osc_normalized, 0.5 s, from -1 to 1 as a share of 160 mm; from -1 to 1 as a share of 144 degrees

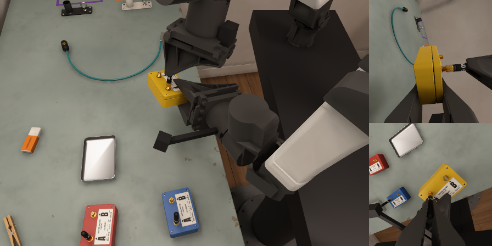R 396 -65 193, 16 21 -96, -46 -85 -26, 7. L 384 -72 130, 42 -90 -13, -14 -21 97, 27. Camera 381 296 559, -2 -56 -83, -100 2 1

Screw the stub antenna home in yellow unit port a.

[0.006, 0.006, -0.003, 0.052, 0.085, -0.349, 1.00, 0.012, 0.010, 0.000, -0.001, 0.001, 0.005, 0.53]
